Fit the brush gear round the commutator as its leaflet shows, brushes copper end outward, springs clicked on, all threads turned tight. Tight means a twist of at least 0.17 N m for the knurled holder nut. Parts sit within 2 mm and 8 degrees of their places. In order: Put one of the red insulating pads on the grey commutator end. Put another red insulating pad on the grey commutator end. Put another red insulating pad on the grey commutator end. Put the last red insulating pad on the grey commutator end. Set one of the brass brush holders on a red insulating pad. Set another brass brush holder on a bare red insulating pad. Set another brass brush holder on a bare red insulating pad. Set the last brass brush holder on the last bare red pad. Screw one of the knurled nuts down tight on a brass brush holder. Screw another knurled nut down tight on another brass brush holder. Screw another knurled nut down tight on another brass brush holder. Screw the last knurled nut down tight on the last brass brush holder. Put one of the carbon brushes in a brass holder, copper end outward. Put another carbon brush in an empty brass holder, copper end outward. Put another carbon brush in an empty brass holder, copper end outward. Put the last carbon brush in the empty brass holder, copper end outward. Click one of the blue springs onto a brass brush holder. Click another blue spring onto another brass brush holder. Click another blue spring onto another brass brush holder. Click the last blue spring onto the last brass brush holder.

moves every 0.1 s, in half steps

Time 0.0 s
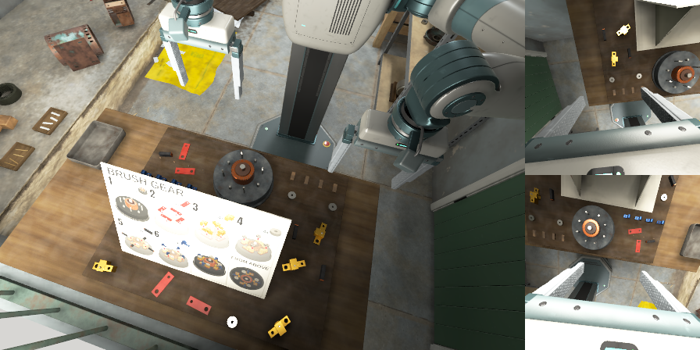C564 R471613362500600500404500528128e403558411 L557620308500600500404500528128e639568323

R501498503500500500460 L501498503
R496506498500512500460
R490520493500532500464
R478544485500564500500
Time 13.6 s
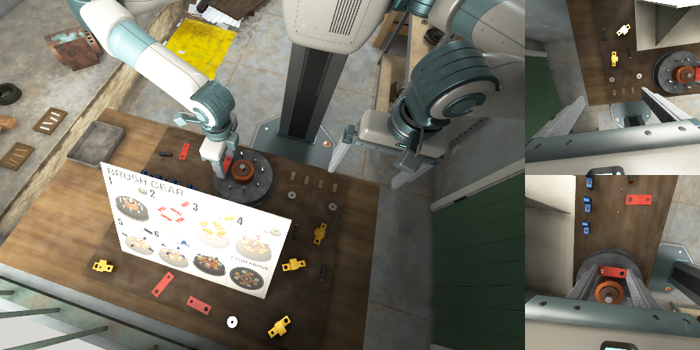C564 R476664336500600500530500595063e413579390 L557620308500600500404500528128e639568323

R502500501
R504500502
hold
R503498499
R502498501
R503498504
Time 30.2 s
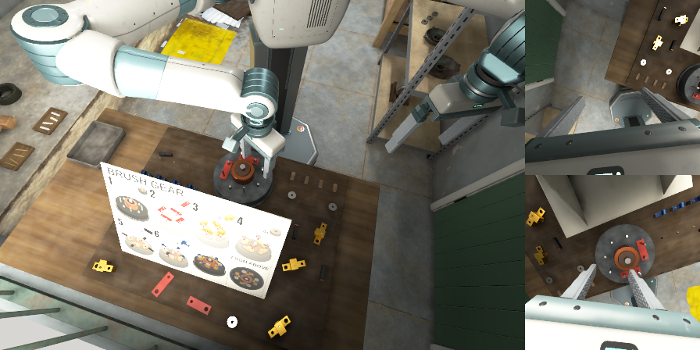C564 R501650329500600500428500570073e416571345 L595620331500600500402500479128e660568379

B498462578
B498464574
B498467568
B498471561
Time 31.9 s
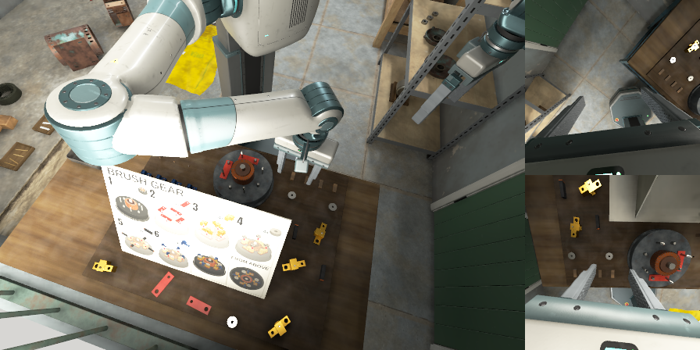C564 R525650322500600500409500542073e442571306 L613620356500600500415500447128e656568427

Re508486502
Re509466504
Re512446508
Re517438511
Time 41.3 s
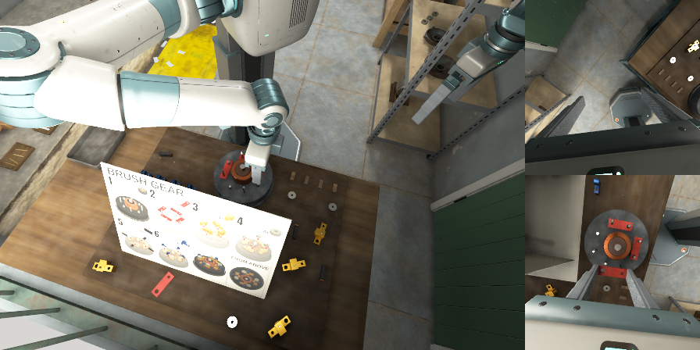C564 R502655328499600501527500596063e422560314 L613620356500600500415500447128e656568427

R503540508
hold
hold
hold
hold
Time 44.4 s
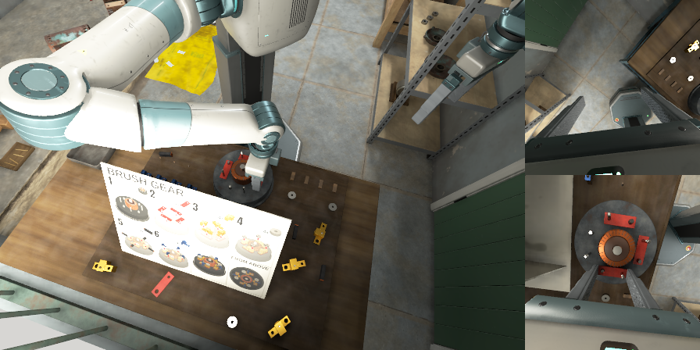C564 R502668328499600501529500596063e424570311 L613620356500600500415500447128e656568427

R499514502
hold
hold
hold
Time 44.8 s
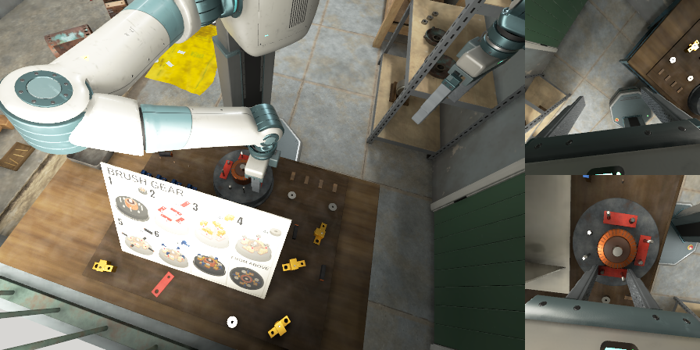C564 R502670328500600500530500595063e424572311 L613620356500600500415500447128e656568427

R499500502500500500510
hold
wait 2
R501496503
R501480503
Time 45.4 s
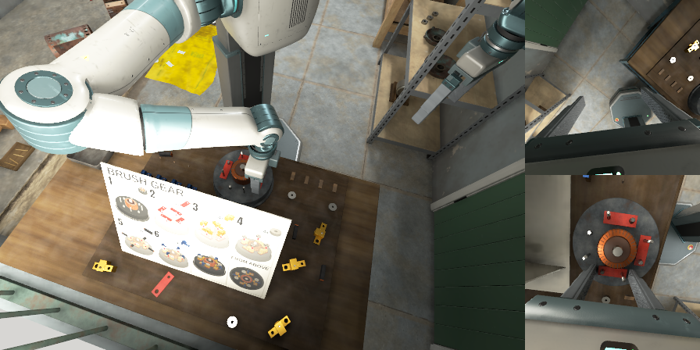C564 R502670328500600500530500595073e424572311 L613620356500600500415500447128e656568427

R501458503
R499436502
R498418504500502500500
R492404498500516500500e478454518
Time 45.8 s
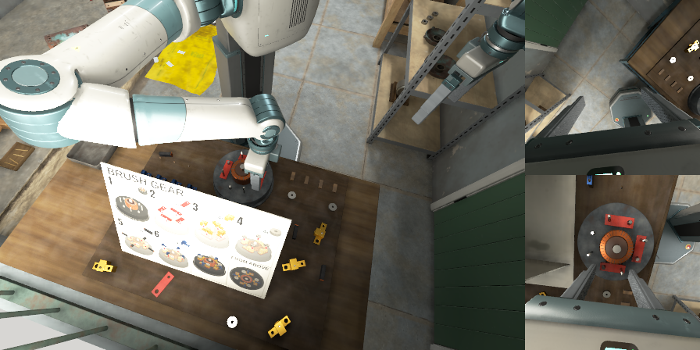C564 R502664328500600500530500595073e422568312 L613620356500600500415500447128e656568427

R485390490500534500500e470448525
R468378478500562500500e451446536
R457368466500584500500
R448362457500598500500
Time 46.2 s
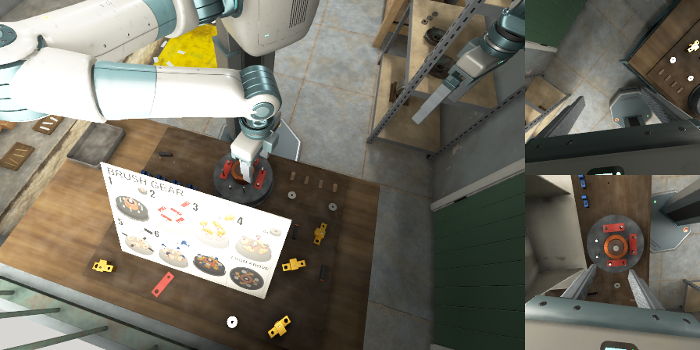C564 R498645325500600500551500586073e414560318 L613620356500600500415500447128e656568427

R443364448501604503500
R437372438501608503500
R433380427501610503500e453478537
R427394413499612502500e458482535
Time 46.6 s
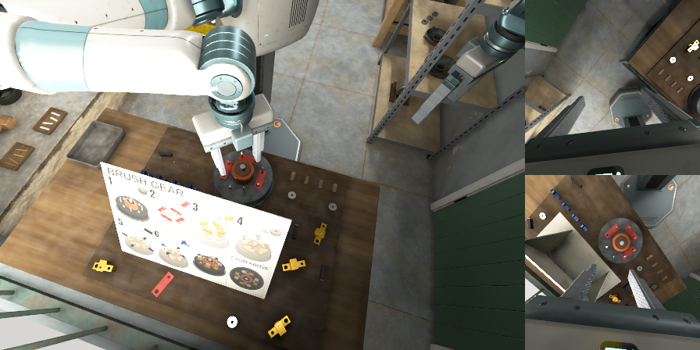C564 R487621314501600500594499535073e403556326 L613620356500600500415500447128e656568427

R419412401499612502500e466490528
R414440389499614502500e472502520
R411468381499616502500e480506513
R410504378499614502500
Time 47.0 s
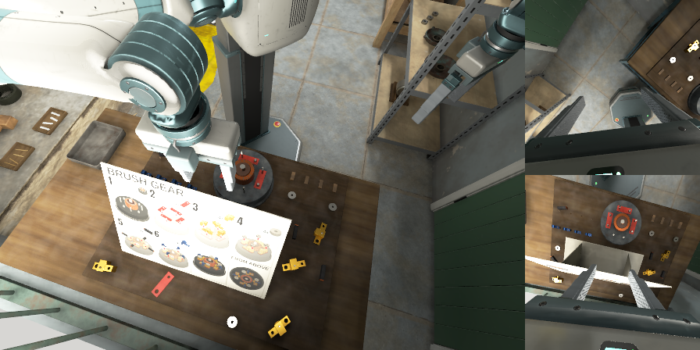C564 R476609299501600501598499478073e396556330 L613620356500600500415500447128e656568427

R412534379498610504500
R416566388498606504500
R424588396498602504500
R429606408496596503500
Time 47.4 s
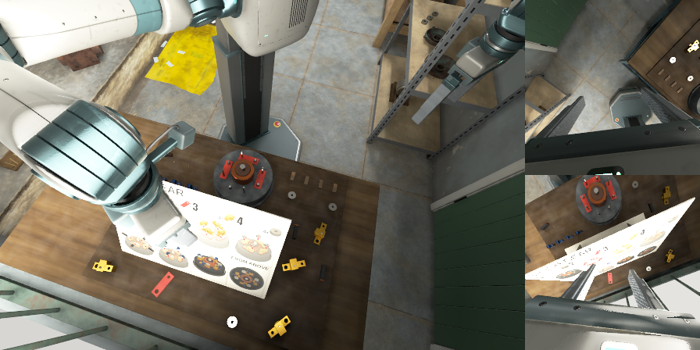C564 R460617277501600501560500420073e394561330 L613620356500600500415500447128e656568427

R434618417496592503500
R439628428496590503500
R442636436496588503500
R447640445496586503500
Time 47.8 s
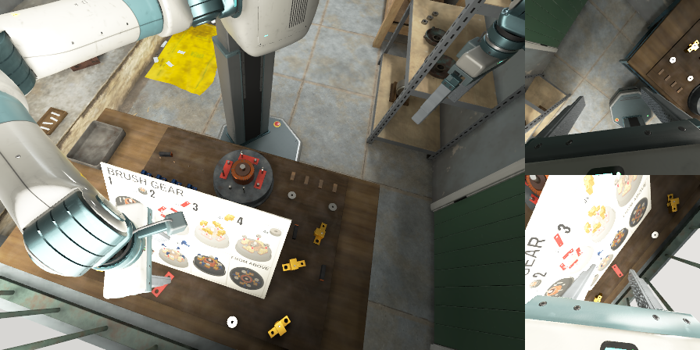C564 R450638264501600501511501401073e394568329 L613620356500600500415500447128e656568427

R450642451497584501500
R456638458497580501500e518548477
R461628466497574501500e516550481
R468612475497562501500e519542480
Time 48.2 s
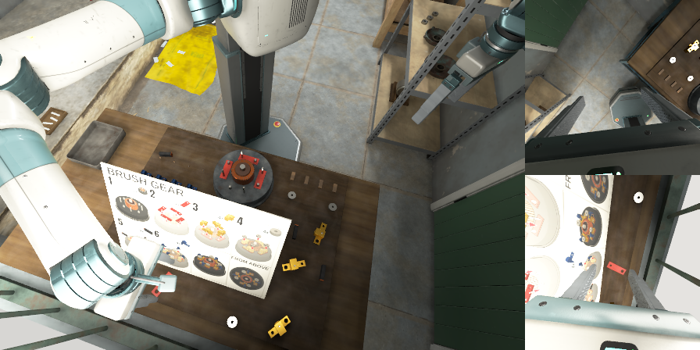C564 R443660256500600501465501406073e396575326 L613620356500600500415500447128e657568427

R473592482497552501500
R481568489497538501500
R487546494497526501500
R493524497
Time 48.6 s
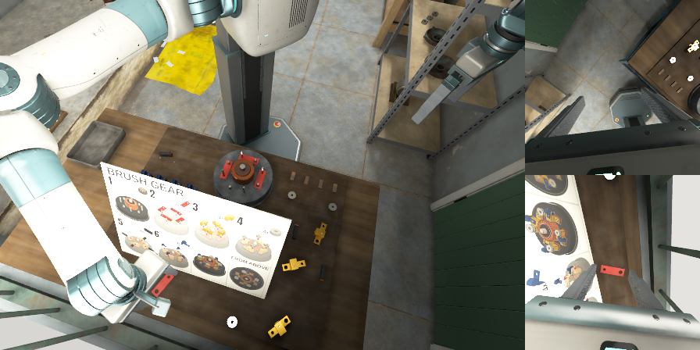C564 R439674253500600500442500418073e398580324 L613620356500600500415500447128e657568427

R496510500500506500500
R499500502500502500500
R501498503
hold
hold
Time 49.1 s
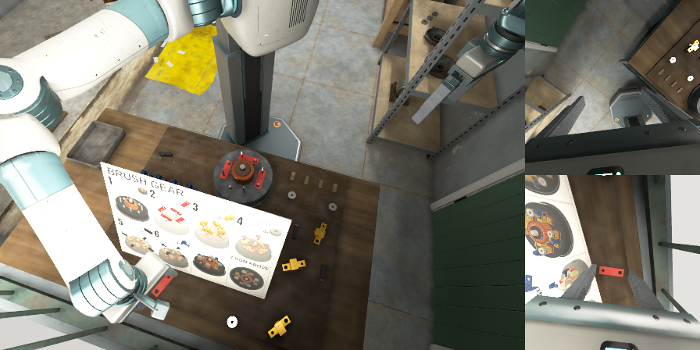C564 R438675253500600500440500420073e398580324 L613620356500600500415500447128e657568427

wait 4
R503508504500500500495
R505520504
R503530504
R503532504
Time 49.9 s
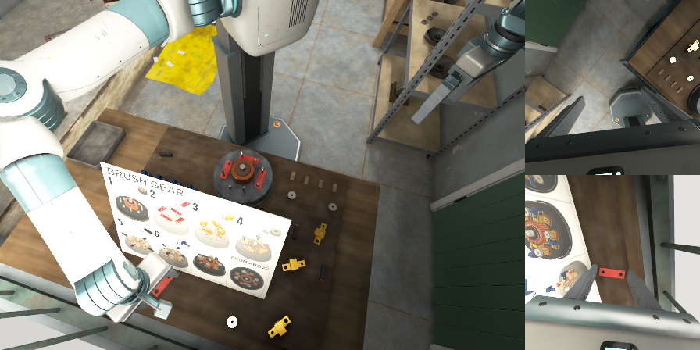C564 R439678253500600500440500420068e399581323 L613620356500600500415500447128e657568427

R501526503
R500518504
R501508503
R501502503
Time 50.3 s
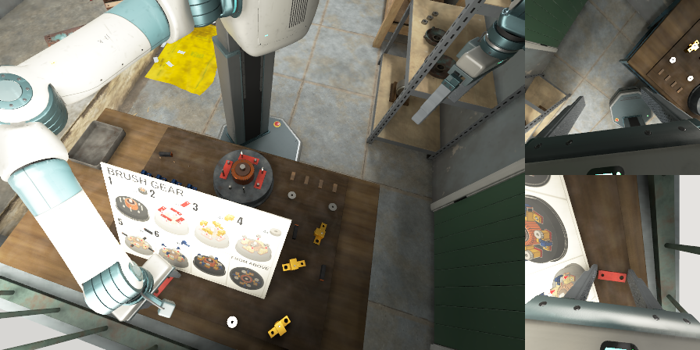C564 R439682253500600500440500420068e400583322 L613620356500600500415500447128e657568427

hold
hold
R499498502500500500460
R499498502500500500460
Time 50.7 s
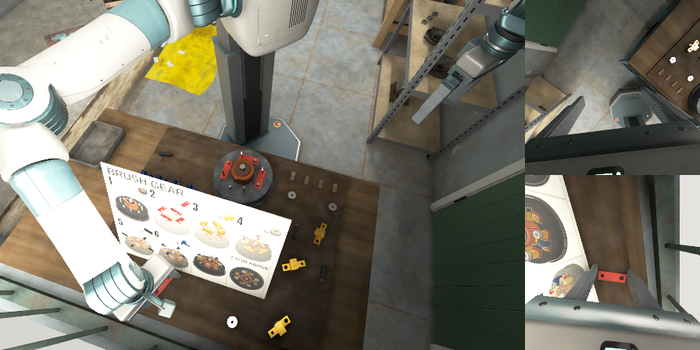C564 R439683253500600500440500420063e400583322 L613620356500600500415500447128e657568427

R501498503500500500460
R501496503498500499490
R501492503498500499490
R500476504500498500490
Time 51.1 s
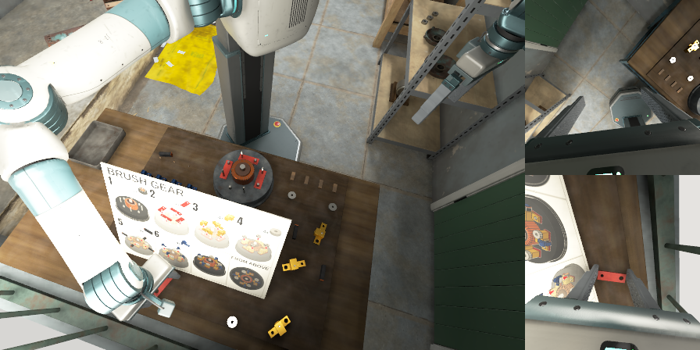C564 R439683253500600500440500420063e399583322 L613620356500600500415500447128e657568427

R502454505500492500500
R509422513499464502500
R515394523499430502500
R524374534500398500500
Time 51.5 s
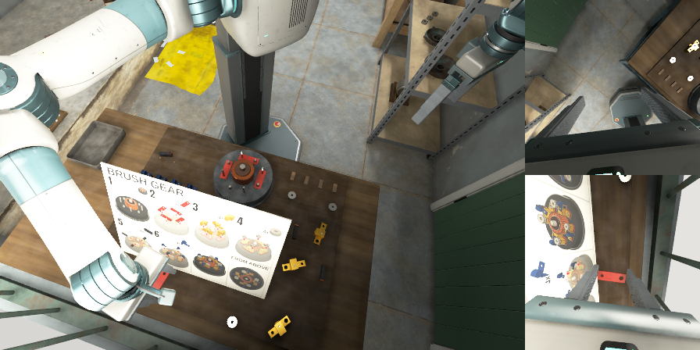C564 R440670255500600499461499408063e396580325 L613620356500600500415500447128e657568427

R529364541502382501500
R531362546502372501500
R533364552502370501500
R535364557502368501500e492466512
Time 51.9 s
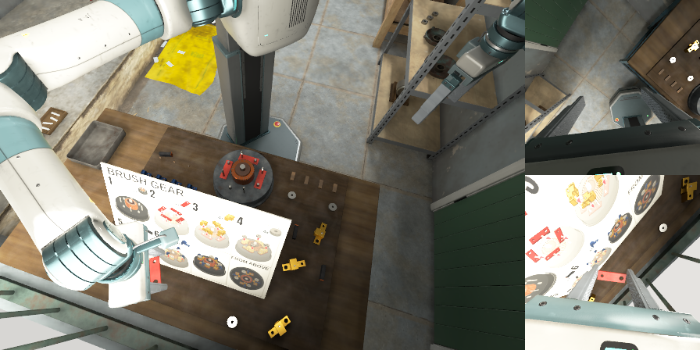C564 R446647262500600499533499406063e392576329 L613620356500600500415500447128e657568427

R538366563502368501500
R542368569502368501500
R544372575502368501500
R547378581502368501500
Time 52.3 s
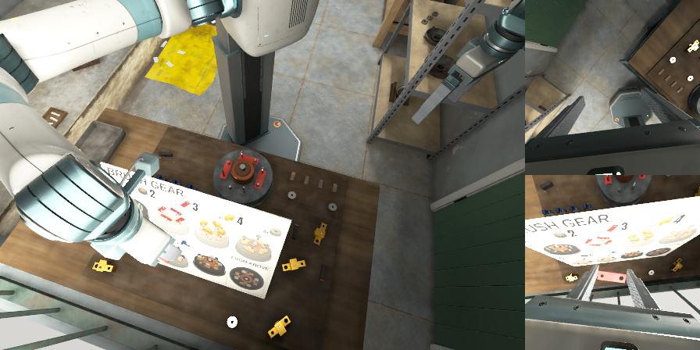C564 R452626273500600499589499455063e390571331 L613620356500600500415500447128e656568427

R549384586502366501500e509464500
R554396595502366501500e509464500
R555408602502368501500e512464499
R558428608502368501500e512470497
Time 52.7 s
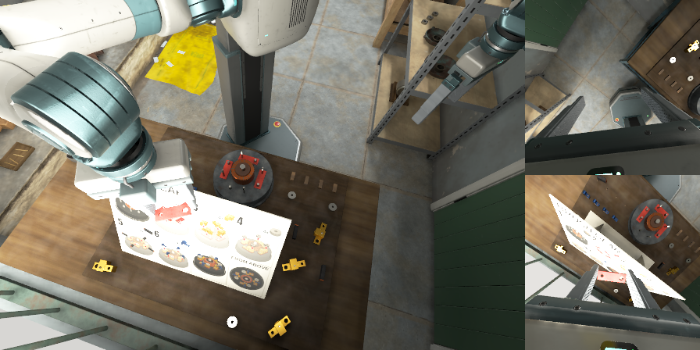C564 R461609288500600499596501530063e391566332 L613620356500600500415500447128e656568427

R561448612502368501500e517474493
R564478611502366501500e519482489
R561506608502368501500e517490488
R559542598504368500500e516502486
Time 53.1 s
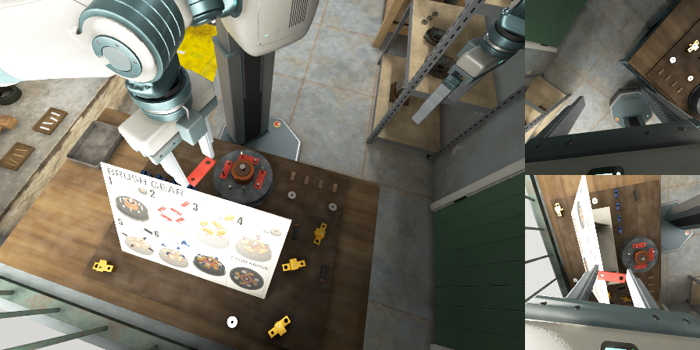C564 R470606306500600498548502588063e392562331 L613620356500600500415500447128e656568427

R556570587504368500500e518512482
R551598569504368500500e517522479
R545618553503368499500e518532477
R538634536503368499500e518538477
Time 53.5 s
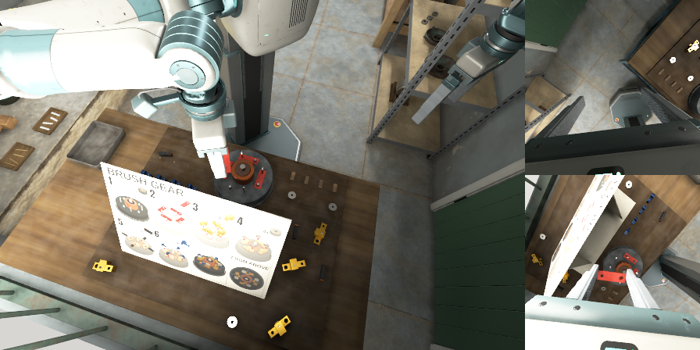C564 R479622316499600499474501596063e395565328 L613620356500600500415500447128e656568427

R532642522501368498500
R525642508501374498500
R521634499501384498500
R514616494500404500500
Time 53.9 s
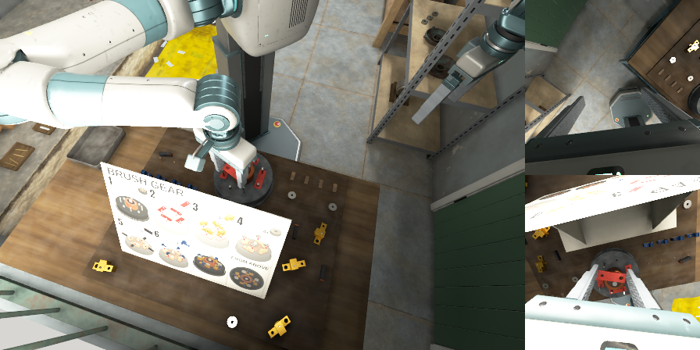C564 R482643318500600500421500562063e398573325 L613620356500600500415500447128e656568427

R511596492498424499500
R507570495498452499500e510520489
R503548499498474499500
R502526501
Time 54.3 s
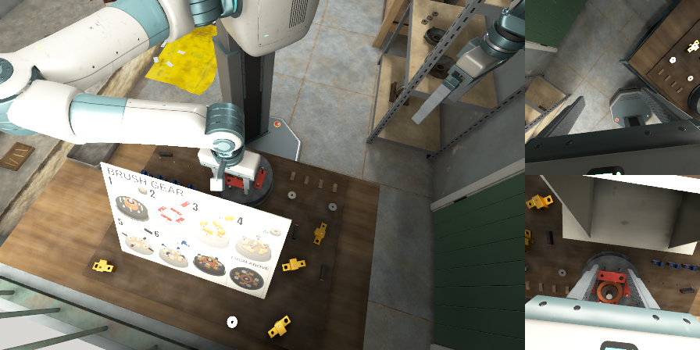C564 R484658316500600500405500530063e400578323 L613620356500600500415500447128e656568427

R501510503500496500500
hold
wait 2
R499500502
R499502502
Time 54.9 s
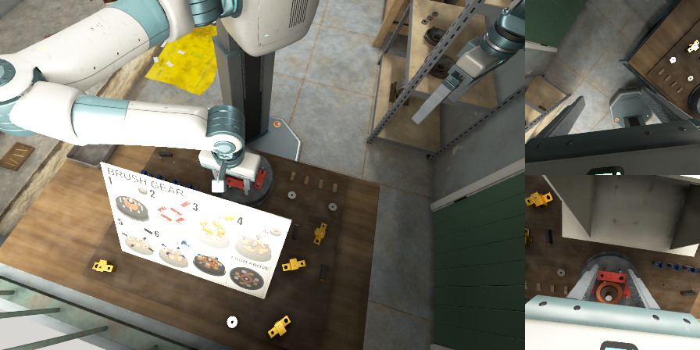C564 R484659316500600500404500529063e400578322 L613620356500600500415500447128e656568427

R499506502
R499510502
R499514502
R499516502
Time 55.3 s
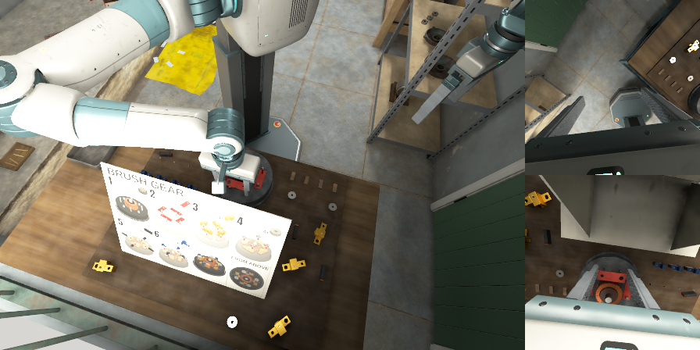C564 R484660316500600500404500529063e400579322 L613620356500600500415500447128e656568427

R501516503
R501516503
R501514503
R501512503
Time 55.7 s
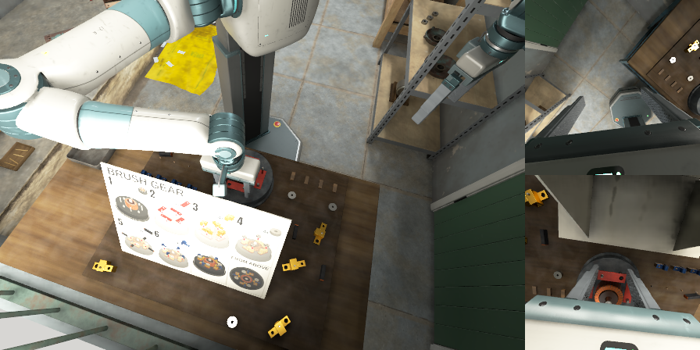C564 R484663316500600500404500529063e400580322 L613620356500600500415500447128e656568427

hold
hold
R499500502
hold
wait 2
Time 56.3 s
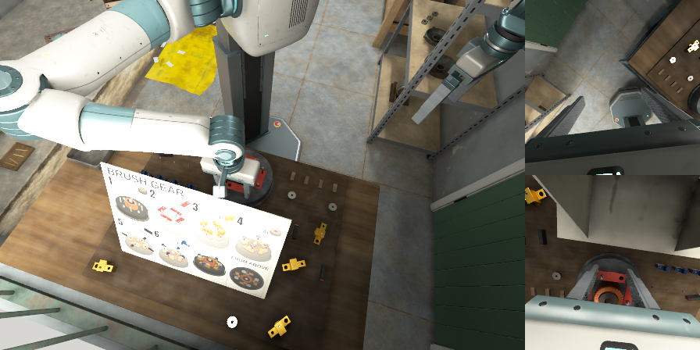C564 R484665316500600500404500529063e400580322 L613620356500600500415500447128e656568427

R500508504e504496495
R500518504
R500524504
R501524503
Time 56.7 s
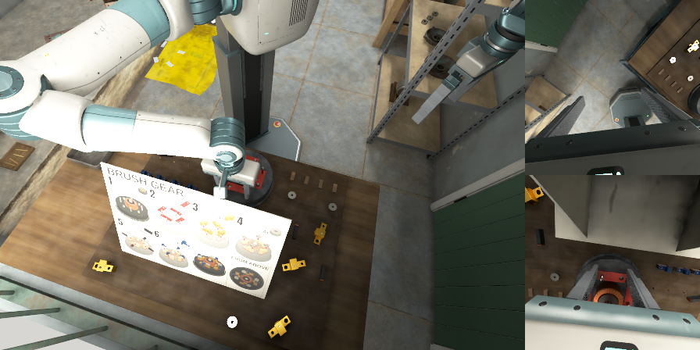C564 R484667316500600500404500529063e401580322 L613620356500600500415500447128e657568427

R501518503
R501512503
R501506503
hold
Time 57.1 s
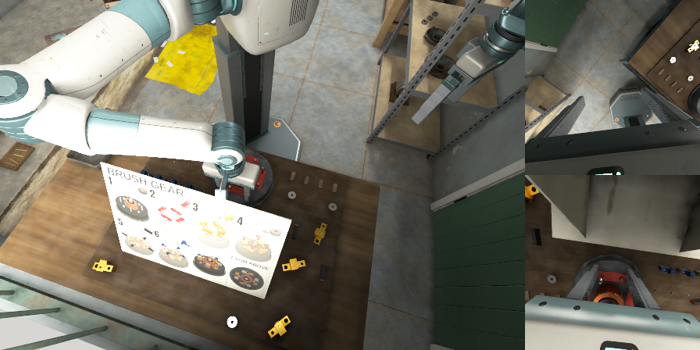C564 R484670316500600500404500529063e401581321 L613620356500600500415500447128e657568427

hold
hold
R501498503500502500510
hold
hold
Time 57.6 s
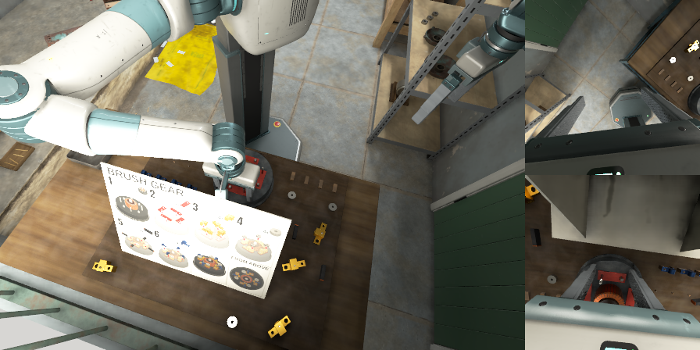C564 R484670316500600500405500530073e401582321 L613620356500600500415500447128e657568427

hold
R499494502
R499478502
R499458502
R501434503
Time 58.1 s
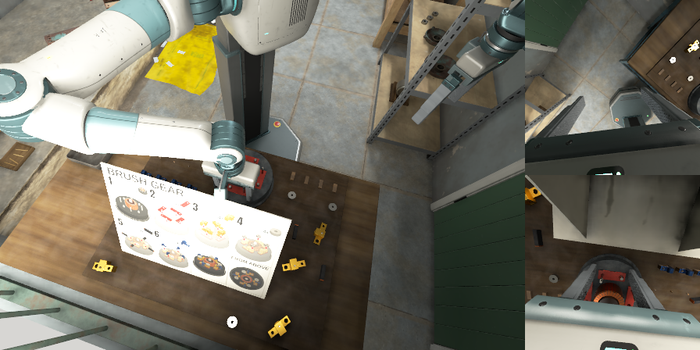C564 R484668316500600500405500530073e401581322 L613620356500600500415500447128e657568427

R498418504
R490400506e482466514
R477388507e472466522
R461374508e462464533
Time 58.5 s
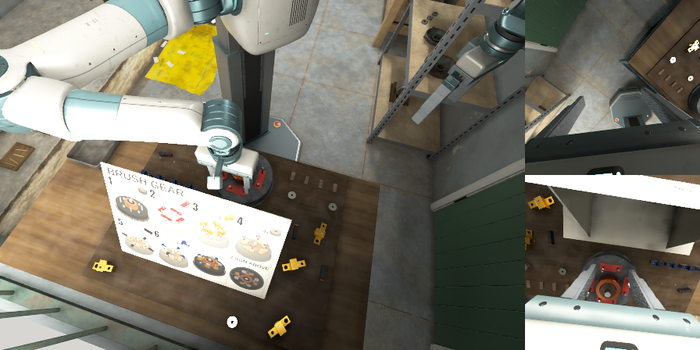C564 R483655316501600500405501530073e398576324 L613620356500600500415500447128e657568427

R446364507
R437358502
R429356495
R423360485
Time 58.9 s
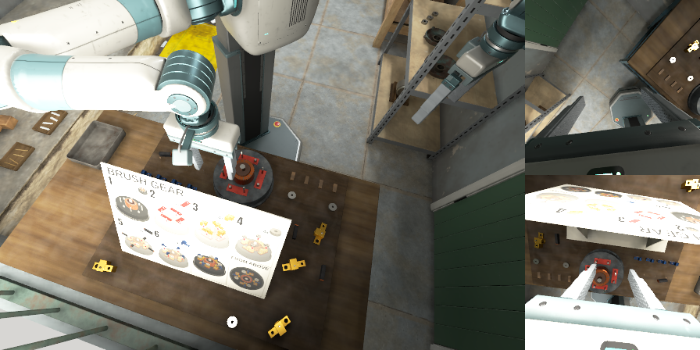C564 R472630316501600499405501530073e389572332 L613620356500600500415500447128e657568427

R417366473
R407380457
R400402440
R391440422e473506527
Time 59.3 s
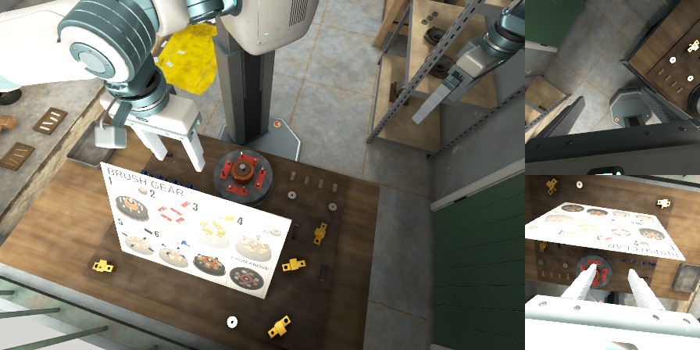C564 R460611311501600500405501530073e383572338 L613620356500600500415500447128e657568427

R385480411499498502500
R385524406
R389558408499496502500
R394584415498496504500
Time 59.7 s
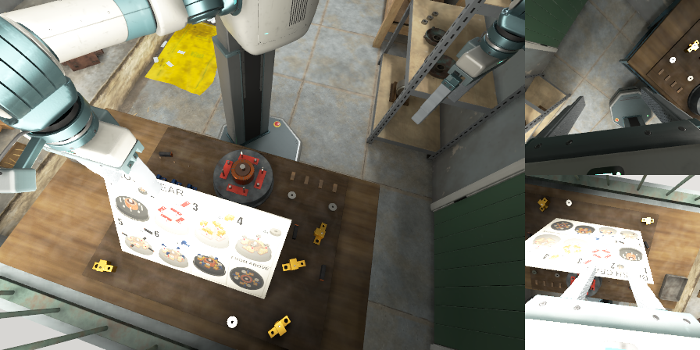C564 R442608296502600500404502529073e378577343 L613620356500600500415500447128e657568427

R400600422498494504500
R405610429498494504500
R409616436496494503500
R411622441496494503500
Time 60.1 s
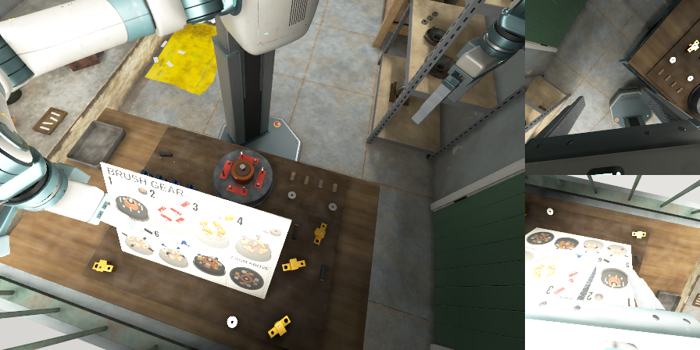C564 R424627282501600501403501525073e374582347 L613620356500600500415500447128e657568427

R413626446496492503500
R413628451496492503500
R415630454497492501500
R419624461497494501500
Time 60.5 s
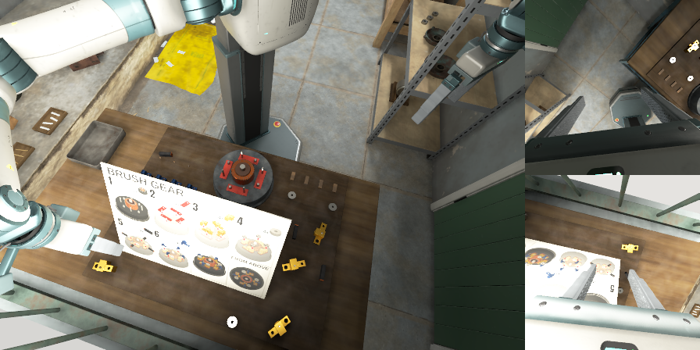C564 R410648273501600501402501521073e372585349 L613620356500600500415500447128e657568427

R425616466497494501500
R435600473496494503500
R446582478
R460560485496496503500
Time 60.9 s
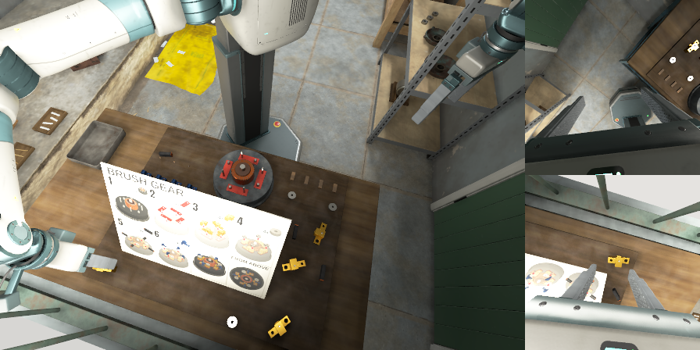C564 R399666267501600501402501518073e373586348 L613620356500600500415500447128e657568427

R471542490
hold
R492508498
hold
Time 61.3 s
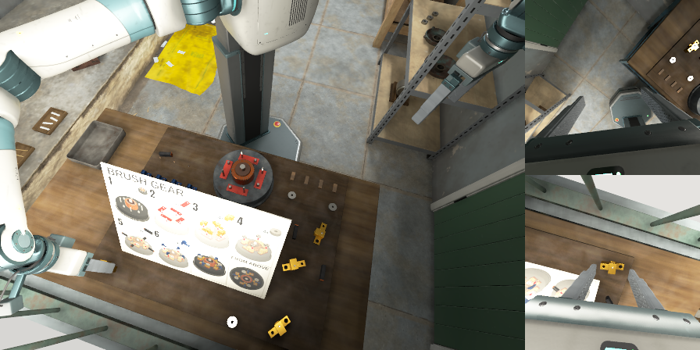C564 R395671266500600500401500517073e374587347 L613620356500600500415500447128e657568427

hold
R501498503
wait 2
R501514503
R504530502
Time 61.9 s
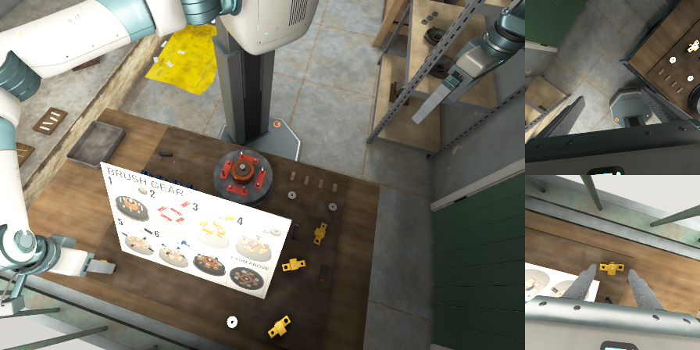C564 R395673265500600499401500517073e374587347 L613620356500600500415500447128e657568427

R504546502
R502548501
R501542503
R501530503500500500500
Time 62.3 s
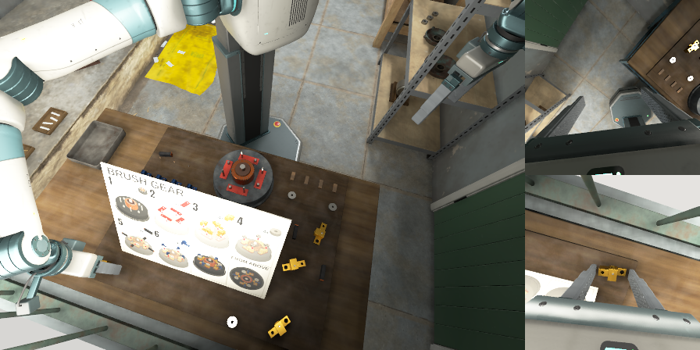C564 R395681265500600500401500517073e376587345 L613620356500600500415500447128e657568427

R501516503
hold
hold
hold
R500498504500500500460
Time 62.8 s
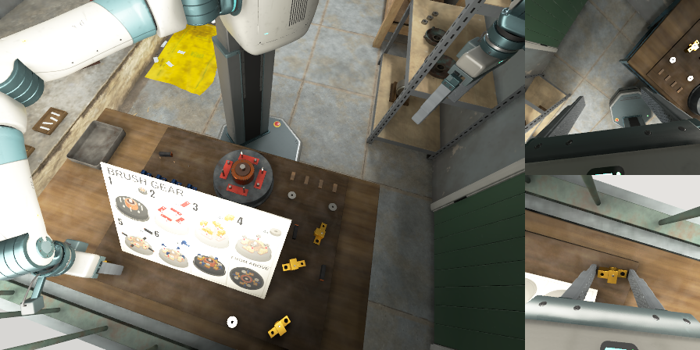C564 R395683265500600500401500517073e376588344 L613620356500600500415500447128e657568427

R500498504500500500460
R501496503500500500460
R501496503500500500490
R501494503500500500490
R501476503500500500490
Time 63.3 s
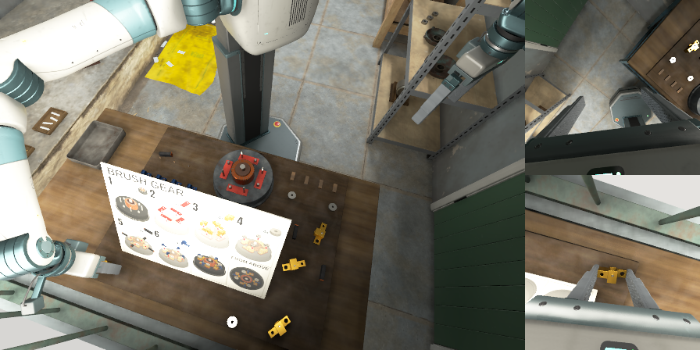C564 R395683265500600500401500517062e376588344 L613620356500600500415500447128e657568427

R505452504
R523418513500502500500
R542390523500504500500
R562372532500506500500
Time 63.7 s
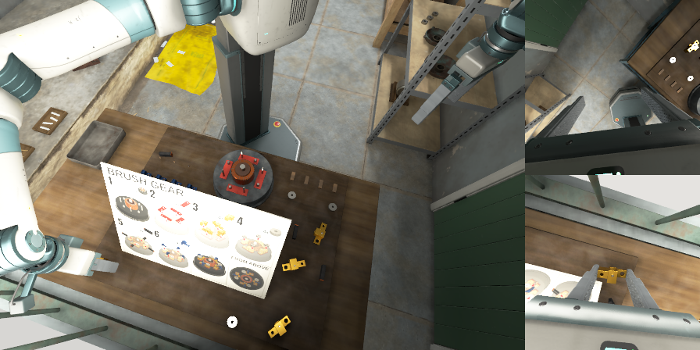C564 R398672267500600500402500518062e374587347 L613620356500600500415500447128e657568427

R572362539500506500500
R579360543500506500500
R581360548501506498500
R582362551503506499500
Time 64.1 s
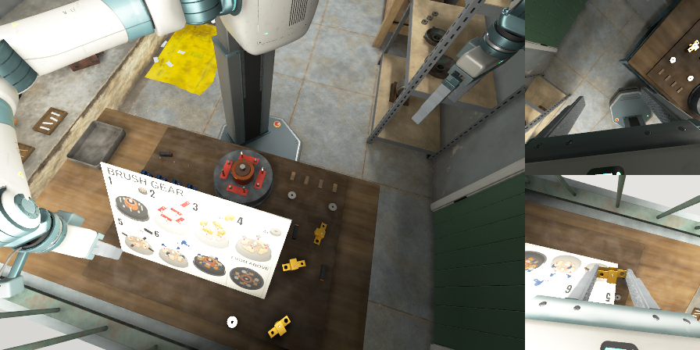C564 R411650273500600499402500521062e372585350 L613620356500600500415500447128e657568427

R585362555503508499500
R587366558
R589370563502506501500
R591374569502506501500
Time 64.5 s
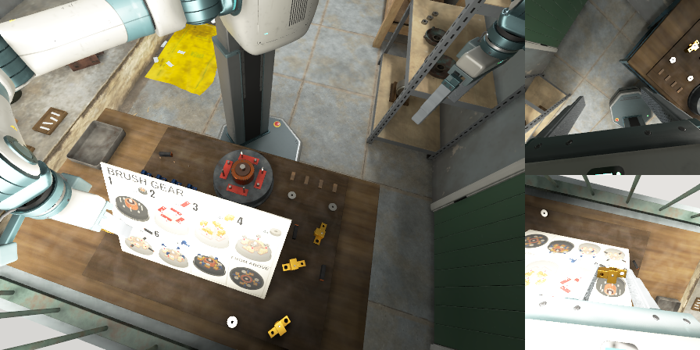C564 R425628282500600499403500525062e374583347 L613620356500600500415500447128e657568427

R596380573502506501500
R601392580501506498500e536460462
R608408588501506498500e536454462
R616438596
